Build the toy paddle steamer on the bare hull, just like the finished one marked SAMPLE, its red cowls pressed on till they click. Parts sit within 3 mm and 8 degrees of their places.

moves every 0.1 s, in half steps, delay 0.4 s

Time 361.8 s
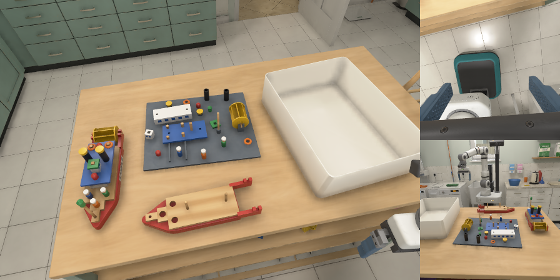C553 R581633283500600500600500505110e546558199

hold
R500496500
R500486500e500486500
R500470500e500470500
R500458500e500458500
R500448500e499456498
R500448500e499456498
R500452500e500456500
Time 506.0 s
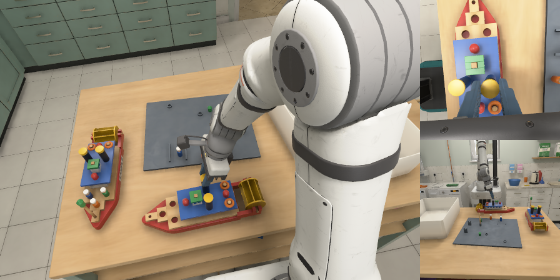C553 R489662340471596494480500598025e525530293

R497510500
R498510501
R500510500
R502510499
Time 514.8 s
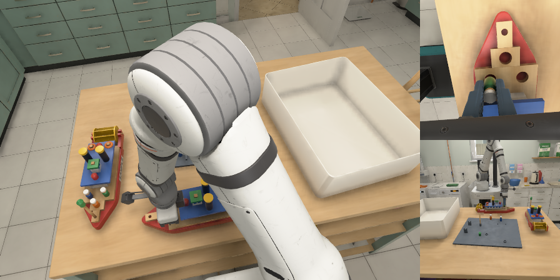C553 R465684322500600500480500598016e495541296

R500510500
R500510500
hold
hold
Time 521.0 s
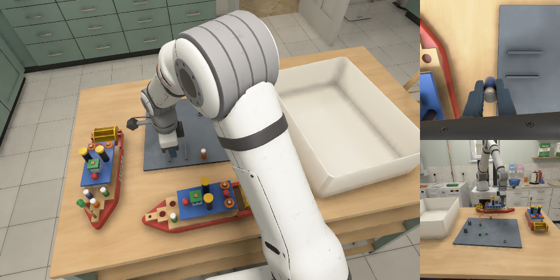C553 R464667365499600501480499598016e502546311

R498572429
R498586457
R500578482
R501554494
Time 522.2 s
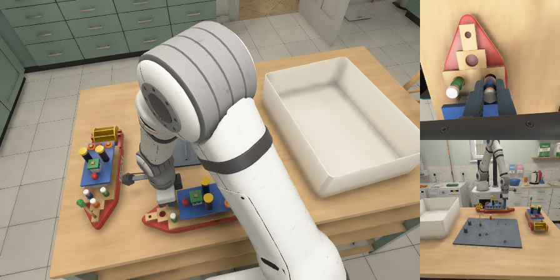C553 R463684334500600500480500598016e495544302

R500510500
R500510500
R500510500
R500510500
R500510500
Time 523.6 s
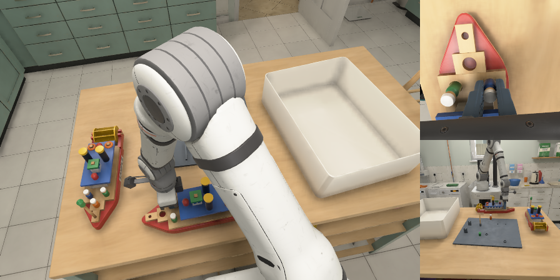C553 R463688335500600500480500598016e493547305

R500460500
R502434499
R504418505500500500506
R514430530
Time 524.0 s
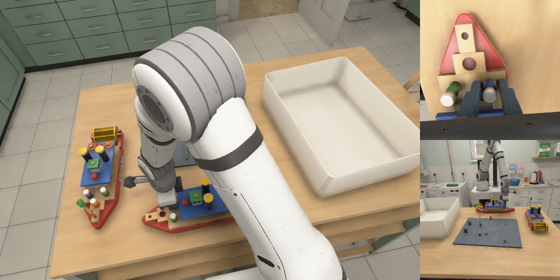C553 R463687335500600500480500598026e493547304

R527456558
R538488580
R545508590
R549520594
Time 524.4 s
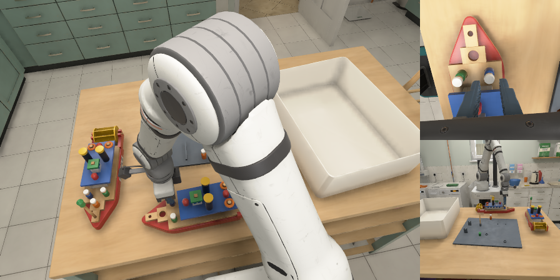C553 R463676335499600500480500598026e499540298

R548520596
R548520596
R546518594
R545518590
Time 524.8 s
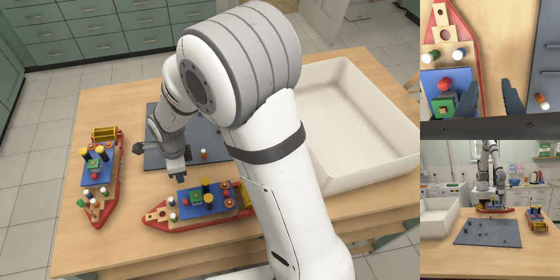C553 R471671351499600500480500598032e505540303

R539520579
R529524554
R516528529
R505518509
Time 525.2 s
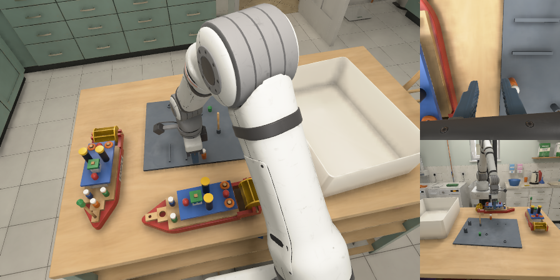C553 R481675371499600500480500598032e509546315

hold
hold
R500500500
R500504500
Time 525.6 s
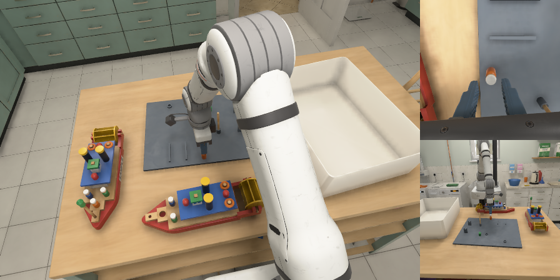C553 R487681381500600500480500598032e511552324

R500516500
R500528500
R498540501
R500544500
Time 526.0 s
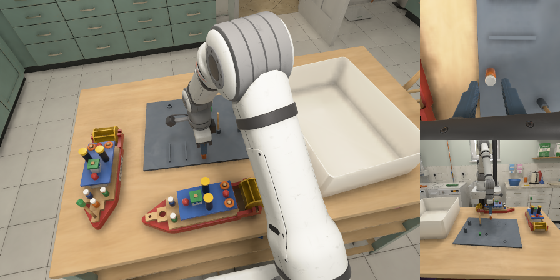C553 R486681381500600500480500598032e511553324

R500536500
R502524499
R500510500
hold
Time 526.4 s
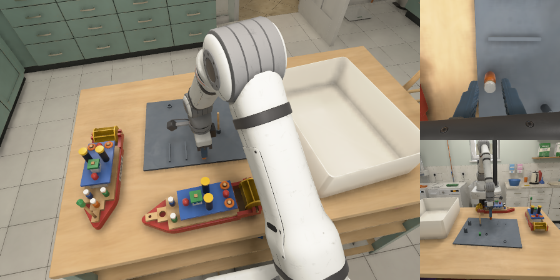C553 R486687381500600500480500598032e509556327

hold
R500500500500500500468
hold
hold
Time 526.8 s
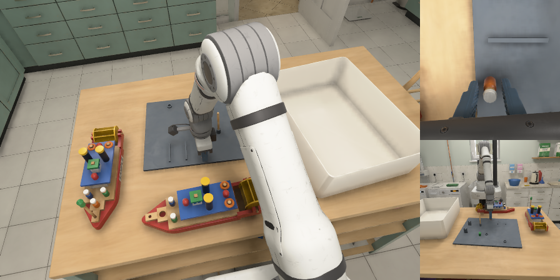C553 R486692381500600500480500598032e508559330

hold
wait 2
R500490497
R499476496
R493458485
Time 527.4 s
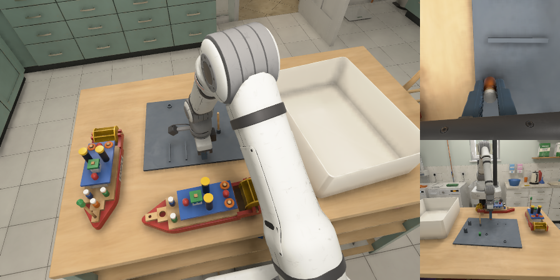C553 R486692381500600500480500598017e508559330

R480444467
R469442443
R459450425
R453460414
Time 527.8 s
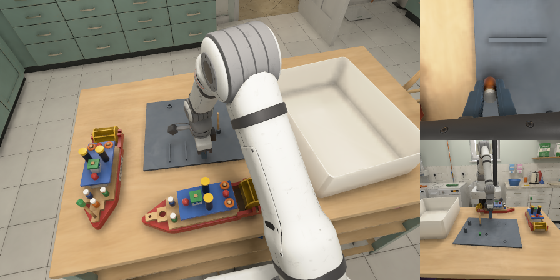C553 R486690381500600500480500598016e509557329

R450464411
R449464410
R452464410
R451468409
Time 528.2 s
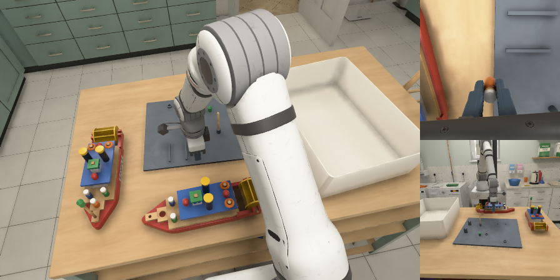C553 R480679370500600501480499598016e508548318

R451472409
R449488410
R450510411
R457540426
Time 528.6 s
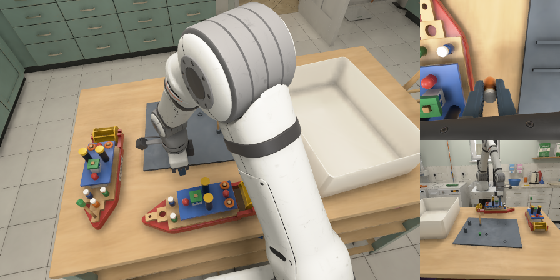C553 R471672354500600501480499598016e505541305

R474564449
R487570475
R494556489
R497534497
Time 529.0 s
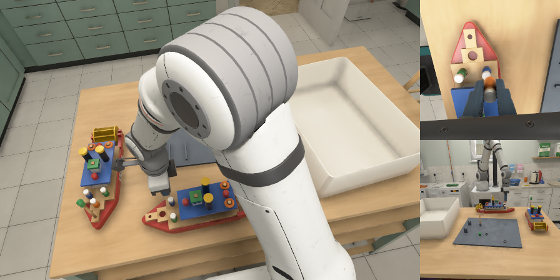C553 R460669334500600501480499598016e501537294

R502514499
hold
hold
hold
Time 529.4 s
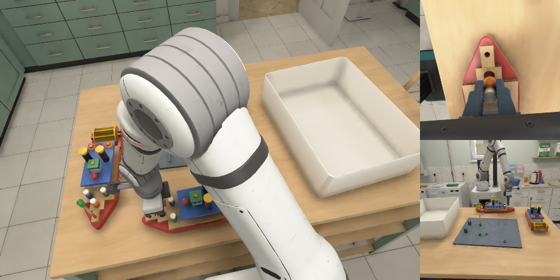C553 R456680327500600500480500598016e492543297

R500502500
R500506500
R500510500
R500510500
R500510500
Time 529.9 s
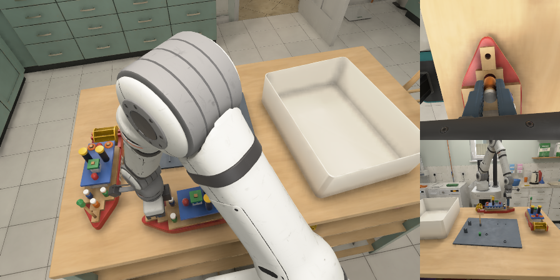C553 R456683327500600500480500598016e491544298

R500510500
R500510500
R500510500
hold
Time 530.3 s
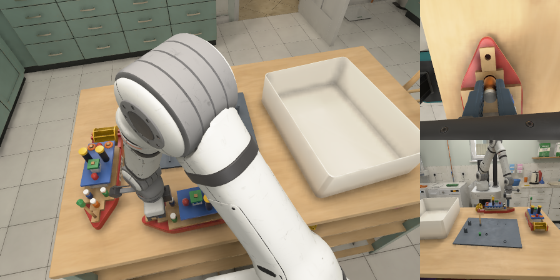C553 R456685327500600500480500598016e490545299

R500502500
R500500500
hold
hold
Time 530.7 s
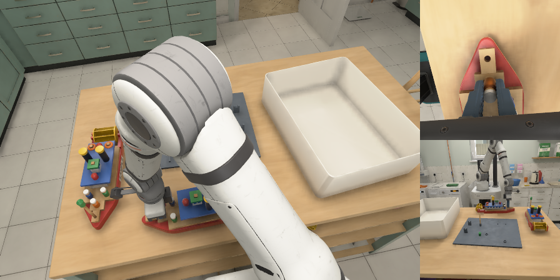C553 R456687327500600500480500598016e489546300

R500500500500500500510
hold
hold
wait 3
R500488500
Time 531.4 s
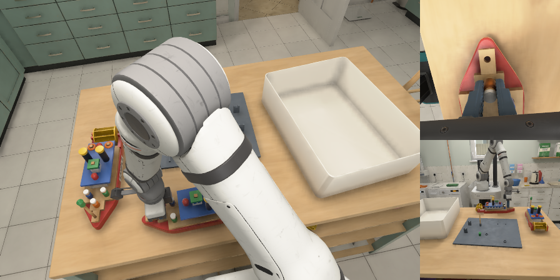C553 R456688327500600500480500598016e489547300

R500468500
R500442500
R501420502
R511420522500500500496
R531440557
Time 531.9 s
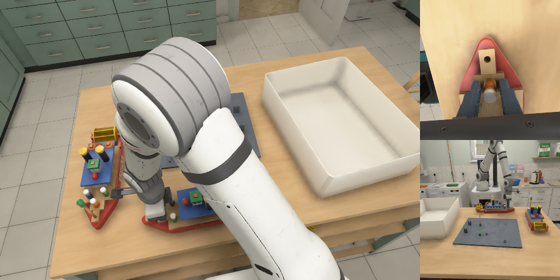C553 R456688327500600500480500598026e489546300

R546468587
R553484599
R553488599
R553488599
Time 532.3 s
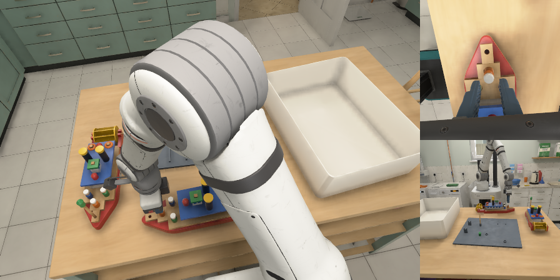C553 R456673328499600500480499598026e498539294

R553490599
R553490599
R553490599
R553490599
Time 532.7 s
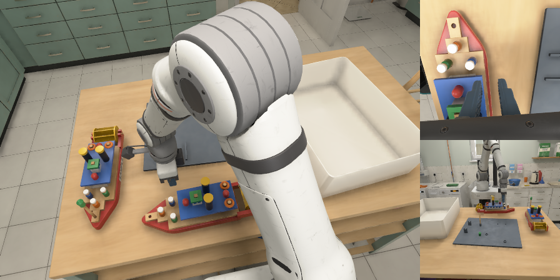C553 R467668347499600500480500598022e505538300

R554490600
R554490600
R553490599
R552490597
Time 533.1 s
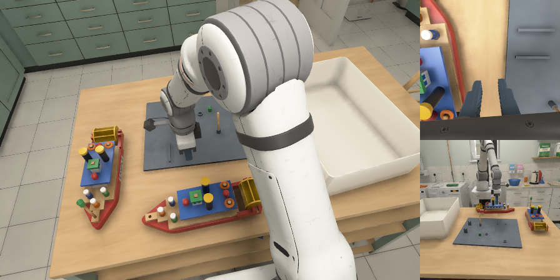C553 R478666367499600500480500598022e510542309

R552490595
R549490591
R540498573
R525514546
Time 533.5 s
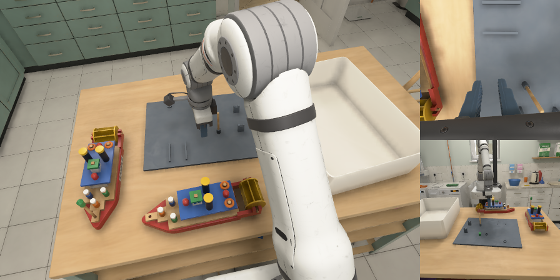C553 R489663387499600500480500598022e515547320

R512520521
hold
hold
hold
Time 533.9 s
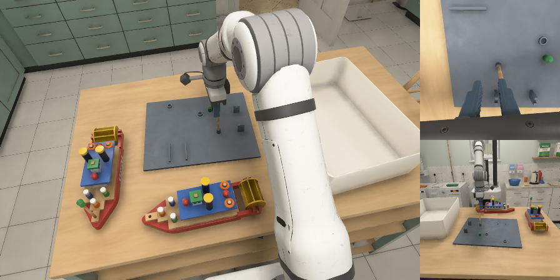C553 R499662405499600500480500598022e519554329

hold
R498514504
R498528507
R497540505
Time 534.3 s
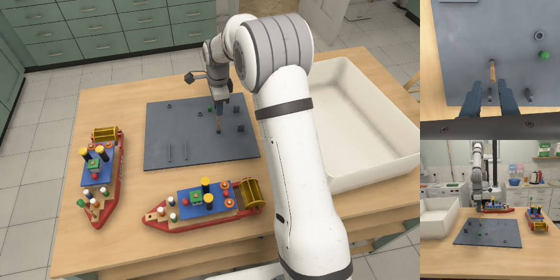C553 R501664408500600500480500598022e520557332

R498540504
R498532501
R498520501
R500510500
